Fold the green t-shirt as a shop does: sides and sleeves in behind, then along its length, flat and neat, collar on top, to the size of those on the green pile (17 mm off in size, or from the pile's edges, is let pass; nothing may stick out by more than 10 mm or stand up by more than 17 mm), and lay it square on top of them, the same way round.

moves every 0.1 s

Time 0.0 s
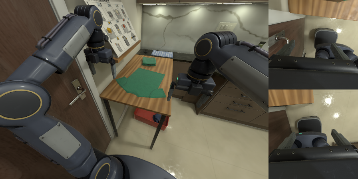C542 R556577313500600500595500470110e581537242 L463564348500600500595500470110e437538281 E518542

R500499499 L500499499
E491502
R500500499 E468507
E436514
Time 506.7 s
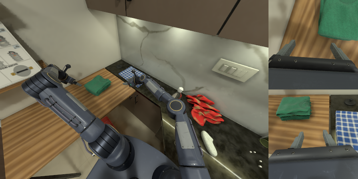C549 R481649404428553544552500585059e559609308 L369644394503590544589518457108e412565310 E529549

hold
hold
L506499503500500500497
L512499507499501500492
L517499510498501499500
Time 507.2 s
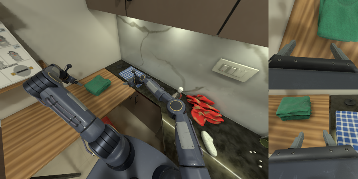C549 R481649404428553544552500585059e559609308 L371644396504590543589517457100e413565311 E529549

L518499512498501499494
L520500513
L522500514498501499494
L523500515498501499500
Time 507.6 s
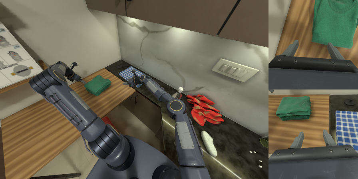C549 R481649404428553544552500585059e559609308 L379644402505591540588515455088e416565315 E529549

L525501517498501499493
L525502517498501499500
L526503518497501498493
L527503519497501499500
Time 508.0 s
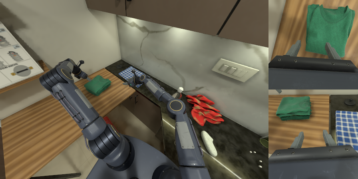C549 R481649404428553544552500585059e559609308 L390646411508593537588511453074e419568321 E529549

L527503518498501499493
L528503519498501499500
L527505518498501499493
L527505519498502498500
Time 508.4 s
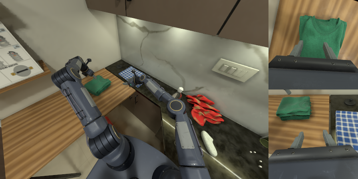C549 R481649404428553544552500585059e559609308 L402648419510594533587508452060e424572329 E529549

L525505517498502498494
L526505518498501499500
L526505517498501499494
L524505516498501499500
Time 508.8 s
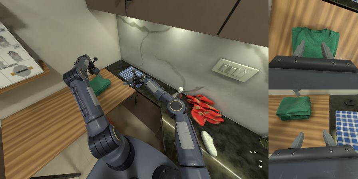C549 R481649404428553544552500585059e559609308 L413651428513595529586504449048e428578336 E529549

L521506514498501499495
L521505513498501499500
L519505512498501499497
L516504510
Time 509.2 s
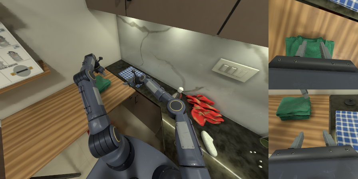C549 R481649404428553544552500585059e559609308 L422653434515596526585501448040e434587343 E529549

L514504508
L508501504500500500500
hold
hold
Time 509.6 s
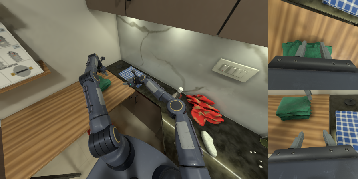C549 R481649404428553544552500585059e559609308 L425655437515596525585500448040e436591346 E529549

hold
L498499500501500501500
L495499501502500503496
L493500502502500504500
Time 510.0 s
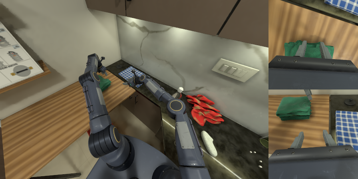C549 R481649404428553544552500585059e559609308 L424655438512596527585503448039e436591346 E529549

L492500502503500505494
L491501503503500505500
L490501503503500505497
L489502504504500506500
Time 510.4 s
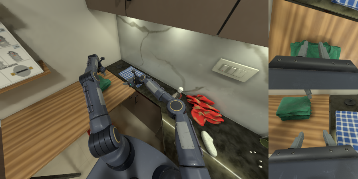C549 R481649404428553544552500585059e559609308 L419656440505595531585512448031e436591346 E529549

L489503503504500506497
L488503504504500506500
L488504504504500506500
L489504504504500506500
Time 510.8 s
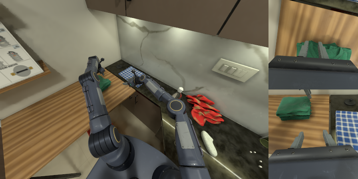C549 R481649404428553544552500585059e559609308 L414658442497593536583522449028e436590346 E529549

L490504503504500506495
L491505503504500505500
L491504503503500505500
L492504502502500504500
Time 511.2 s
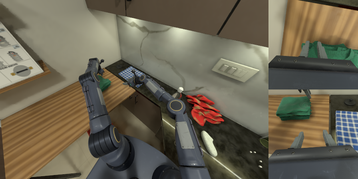C549 R481649404428553544552500585059e559609308 L410661444490591540581531450023e436591346 E529549

L495503501502500503500
L497502500502500502500
hold
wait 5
L501498499
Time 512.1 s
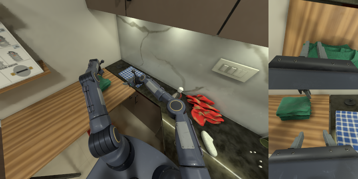C549 R481649404428553544552500585059e559609308 L408662445488590542580534451023e436591346 E529549

hold
hold
hold
L501500498
L500501498
